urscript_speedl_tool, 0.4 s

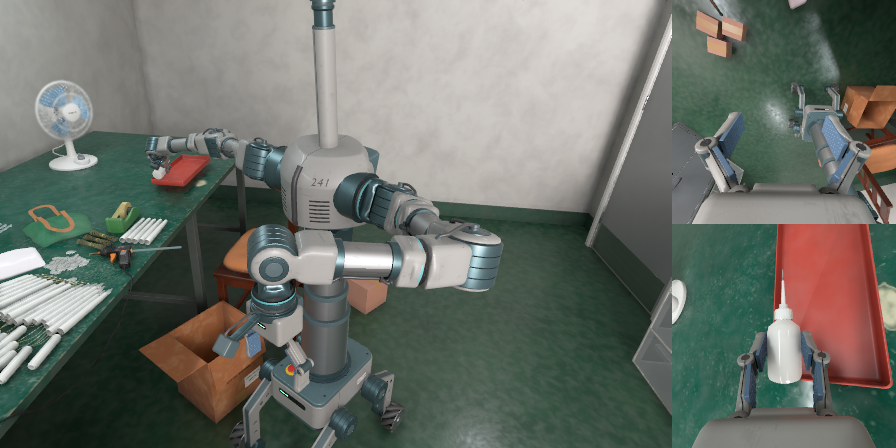R -738 686 1746, -24 67 71, 93 36 -2, 42. L -72 528 485, 0 100 0, -78 0 62, 96. Base. Camera 777, 2 47 88, 100 -4 0

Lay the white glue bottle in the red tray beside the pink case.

speedl(in_tool([0.022, 0.076, -0.023, 0.00, 0.00, -0.01]), a=5) # right
rq_move(175) # right
speedl(in_tool([0.000, 0.000, 0.000, 0.00, 0.00, 0.00]), a=5) # left
rq_move(0) # left
set_base([0.000, 0.000, 0.000])
